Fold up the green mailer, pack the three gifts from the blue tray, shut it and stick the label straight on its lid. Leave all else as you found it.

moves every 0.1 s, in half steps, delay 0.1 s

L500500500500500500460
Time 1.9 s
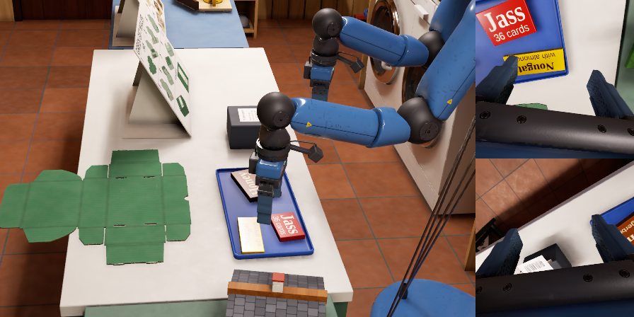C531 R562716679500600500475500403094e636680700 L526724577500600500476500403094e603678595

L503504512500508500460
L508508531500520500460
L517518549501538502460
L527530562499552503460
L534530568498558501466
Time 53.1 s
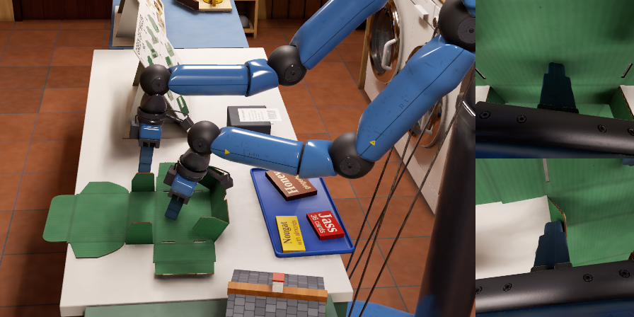C531 R453739637488598485516487402000e537679665 L471751607467594506481500402000e567693584

R501492530509480496500
hold
hold
hold
hold
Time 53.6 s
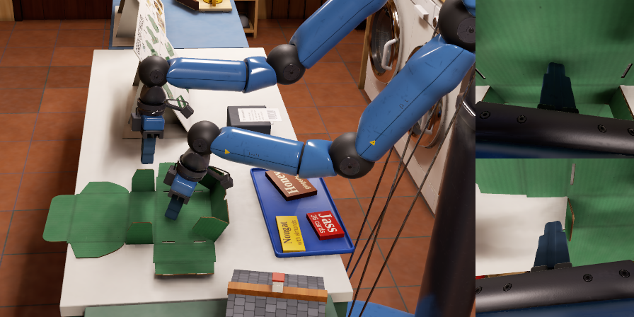C531 R454736642491599489527492404000e537679666 L471751607467594506481500402000e567693584

R495498498503472501540
R498492494505442502540
R499490492507434502540
R499492492507432502540
R496496491505430502540
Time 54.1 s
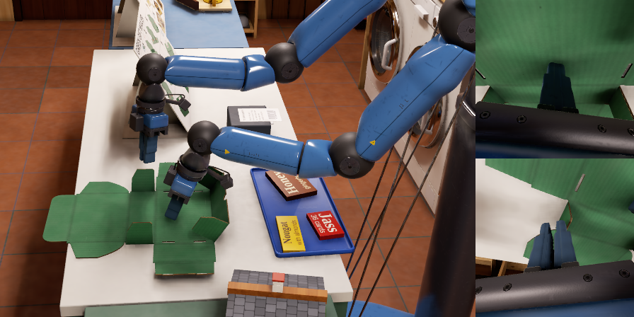C531 R455734640494599490569497428022e535677665 L471751607467594506481500402000e567693584

R496502489505428502540
R497512486504428500540
R496522484503430501540
R494528485502436499529
R494534485502444499500
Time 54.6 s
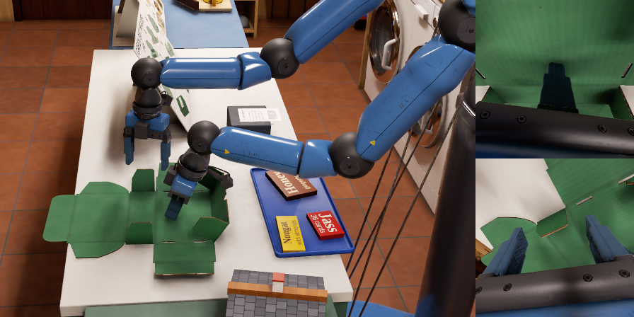C531 R455736637499600491598500481087e533674663 L471751607467594506481500402000e567693584

R498550490500462500500
R502562495500478500500
R501542497
hold
R496504501500500500500
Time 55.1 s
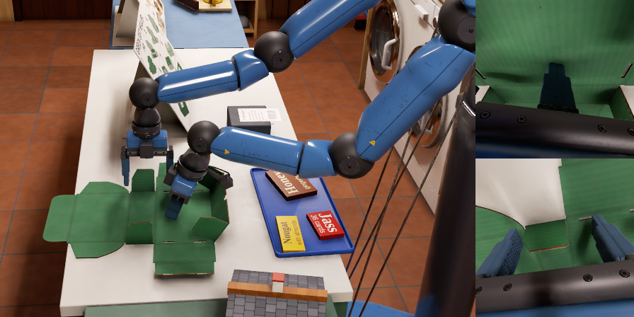C531 R456747635501600492600499507094e529669661 L471751607467594506481500402000e567693584

hold
R496504501
R503504501
R512502502
R516490502
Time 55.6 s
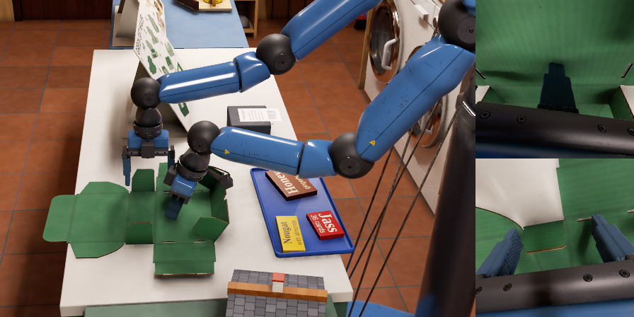C531 R457747635501600492600500507094e530671661 L471751607467594506481500402000e567693584

R518476502500500496500
R522474502501500491500
R527476502500500489500
R531480503500498489500
R533484502501498487500
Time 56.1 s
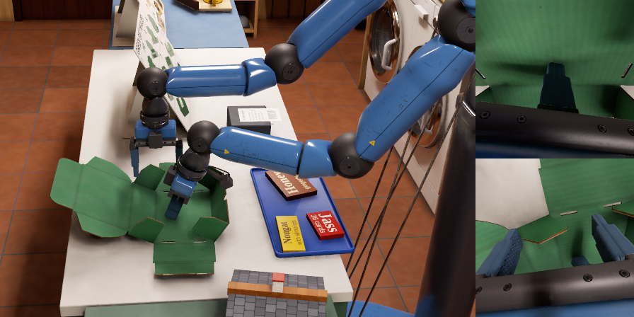C531 R463739636505600492600495507094e537678663 L471751607467594506481500402000e567693584

R536488503501500487500
R536494503501500487500
R536502503
R534508504
R531512503504500500500
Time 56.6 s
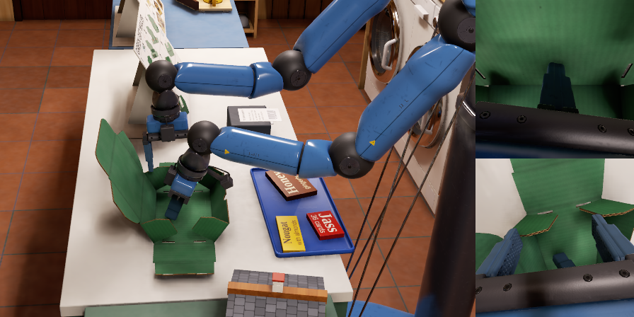C531 R472736636511599492599490507094e540682663 L471751607467594506481500402000e567693584

R525516503507500506500
R516518502504500505500
R507522502501500504500
R504526500
hold
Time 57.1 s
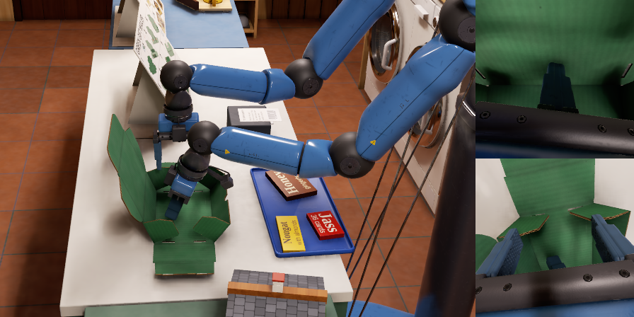C531 R476735637504600495600496507093e548687664 L471751607467594506481500402000e567693584

hold
R500528500500502500460
R496530500500502504460
R497532499498500505460
R499534498498500507460
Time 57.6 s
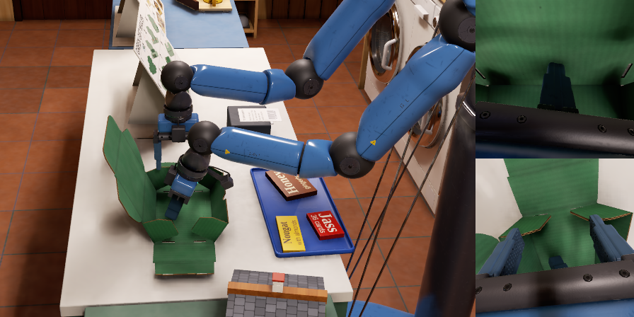C531 R475736637501600495600499507082e548688664 L471751607467594506481500402000e567693584

R497532499499500509462
R497530499500502511500
R498532501499502509500
R498530501498500505500
hold
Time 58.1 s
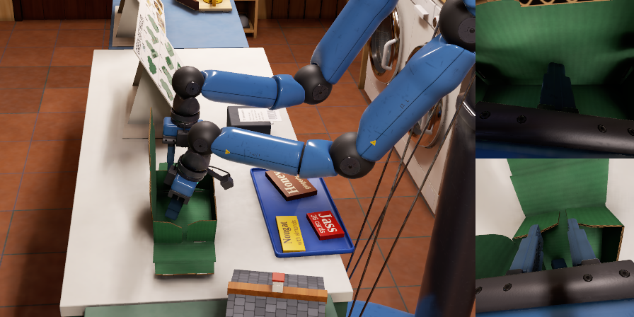C531 R474739637490599494599510506035e554692665 L471751607467594506481500402000e567693584

hold
hold
L509492490497492497540
L517454478492484497540
L517424472496478500540
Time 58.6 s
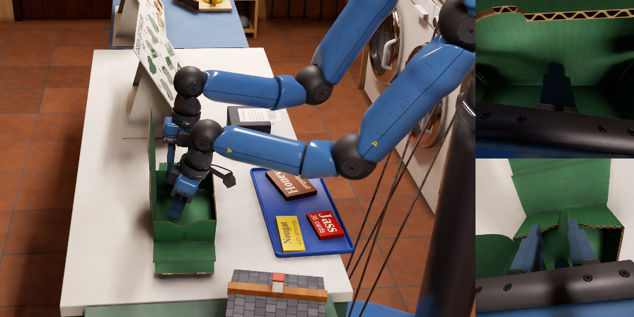C531 R474739637490599494599511506035e555692666 L473749606467594503484498401000e569694584

L525426464501474497540
L526442447505476496534
L522460431509480494500
L516480421508488493500
L509494413507494491500
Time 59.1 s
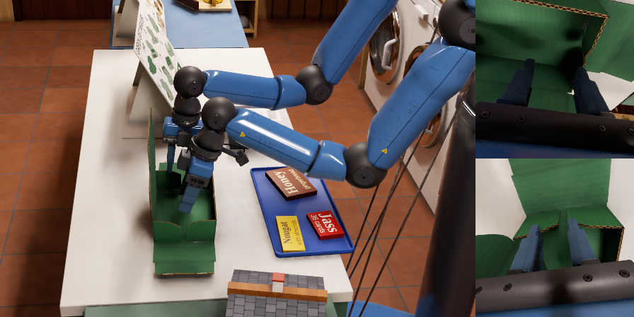C531 R474739637489599494599511506035e555692666 L480732592469595500505502400053e574697580

L505502410505498491500
L505506410504500494500
L506514412503500492500
L505522414503500490500
L506532416500500489500
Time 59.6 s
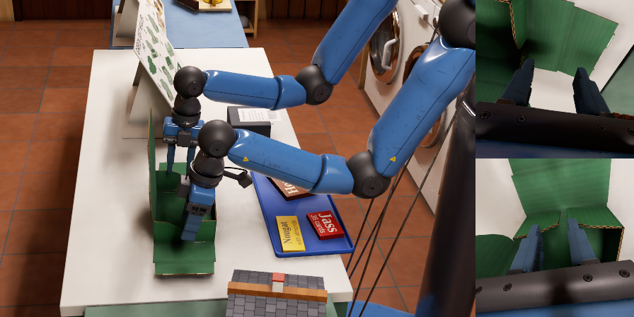C531 R474739637489599494599511506035e555692666 L483733567476597505506506400053e574697571

L506540418498500490500
L503544419496500491500
L500548423496500491500
L491556433494500491500
L482560445494500496500
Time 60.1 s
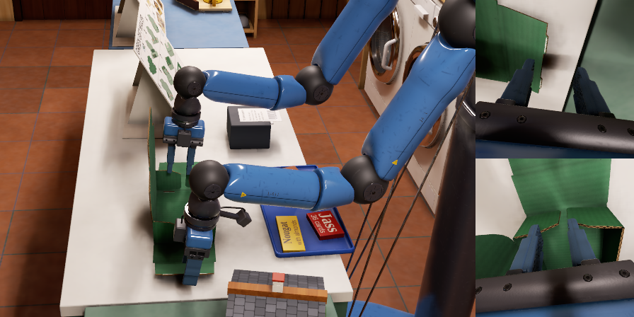C531 R474739637489599494599511506035e555692666 L485745544485599503506504400053e571695564

L486540469
L492514490
L496504500
hold
hold
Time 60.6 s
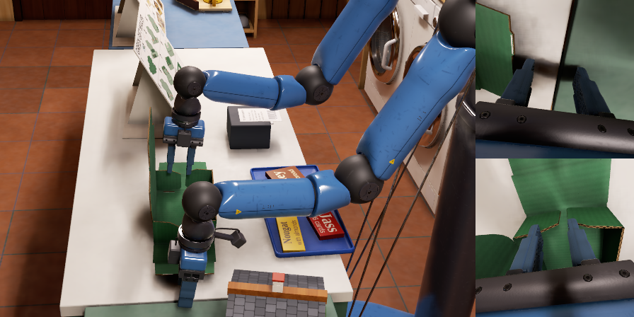C531 R474739637489599494599511506035e555692666 L483751539486599501506502400053e567693561

hold
L494504502
L493504503
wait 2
L496504500
hold
L496504506497500499500
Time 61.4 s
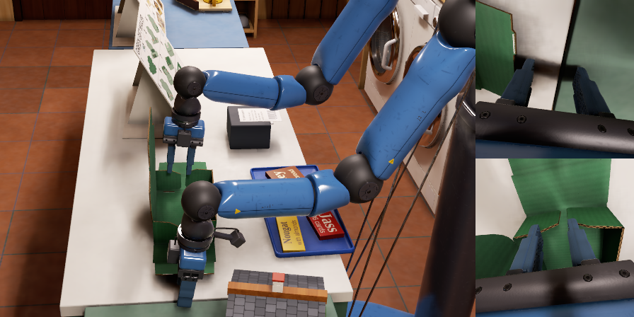C531 R474739637489599494599511506035e555692666 L483751539486599501506502400053e567693561

L498502516496500500500
L497492525497498499500
L495474526
L493462531
L493462542
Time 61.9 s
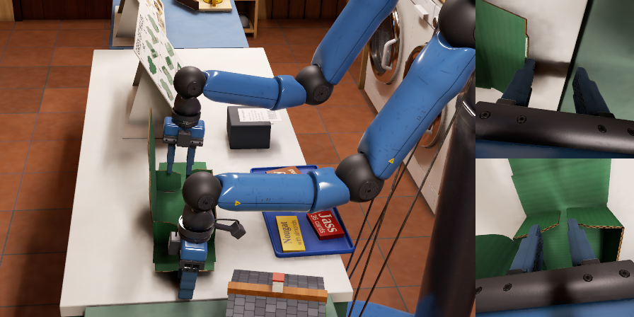C531 R474739637489599494599511506035e555692666 L483748543486599499507500400053e568694563

L492470550
L492482555
L492488555507500502500
L493484554519500510500
L493480554529500514500
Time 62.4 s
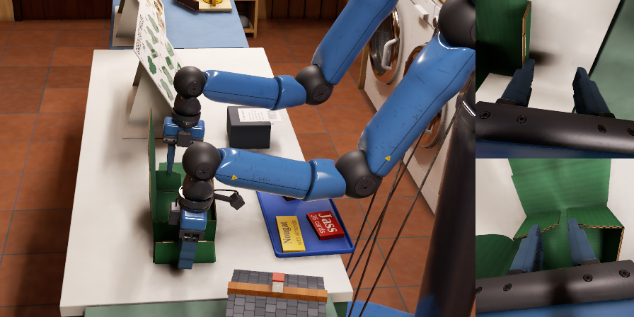C531 R474739637489599494599511506035e555692666 L482739556485599501507502400053e568694567

L493484559535498512500
L491490564534498510500
L491496564532498511500
L491504564531498507500
L492510561527500502500
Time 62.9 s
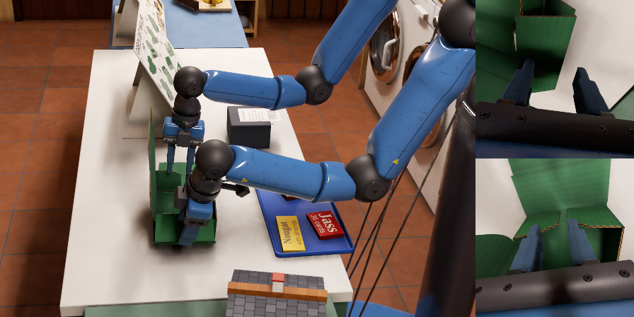C531 R474739637489599494599511506035e555692666 L481735574472591532507535406053e574697568

L492516557516502502500
L493518548503500501500
L494520535493500498500
L494522517488500498500
L491524506484498504500
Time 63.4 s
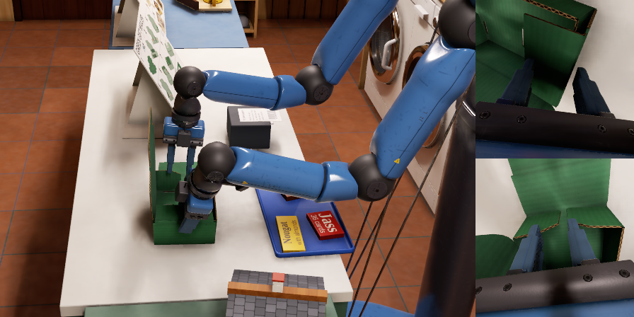C531 R474739637489599494599511506035e555692666 L480738587471588538506541409053e576698571

L487524501479494513500
L483520500478492521500
L478516498483492528500
L480512497488492529500
L478508498492492529500
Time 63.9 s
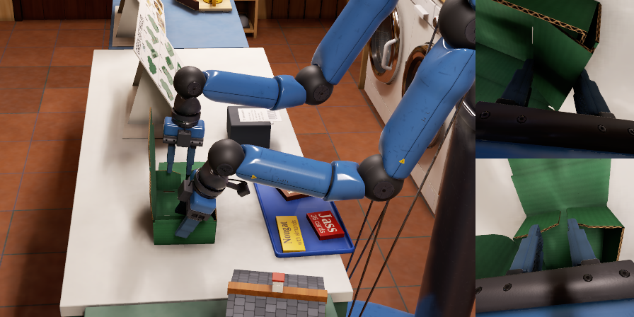C531 R474739637489599494599511506035e555692666 L478743587456587521506527404053e582700574

L477508496495492530500
L477504496497492529497
R497524499 L481504497497494520500
L488504498499496509500
hold
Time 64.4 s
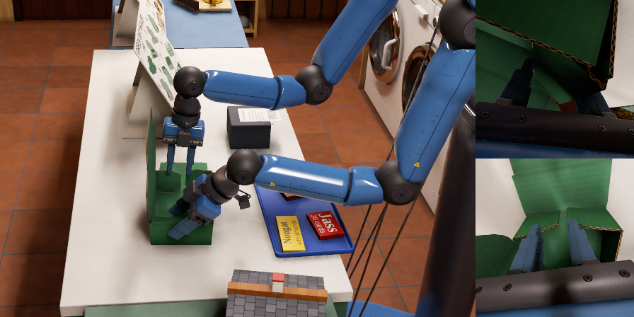C531 R474739637490599494599511506035e555692666 L474743587434574514506523403055e591703575

L491504499502498499496
L493504498502498499509
L493504498502498499490
hold
hold
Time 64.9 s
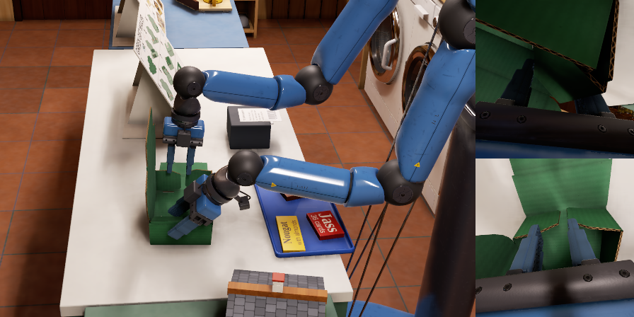C531 R474739637490599494599511506035e554692666 L474743587434574514506523403054e592703575

L486514493487502499500
L483520485473504498500
L487526479464502497490
L494528479464498497490
L497528482475496497490
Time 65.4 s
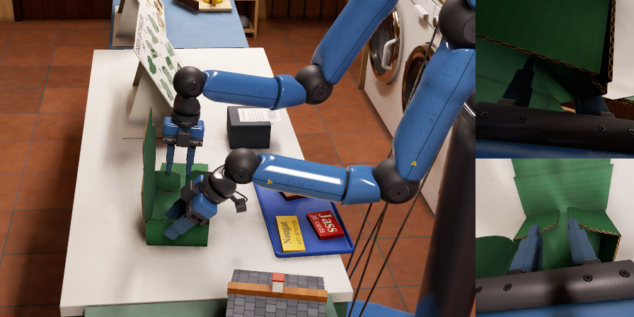C531 R474739637489599494599511506036e554692666 L472743586433574506502510401051e590702575

L496514489488496498490
L497504497497498499468
L497502499
hold
hold
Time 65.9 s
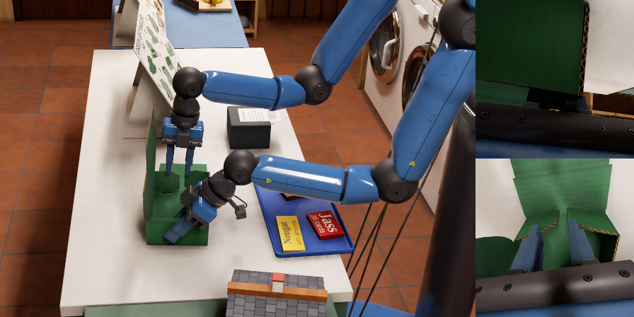C531 R474739636489599494599511506035e554692666 L472747582435576498503501400015e589702576

hold
hold
hold
hold
hold
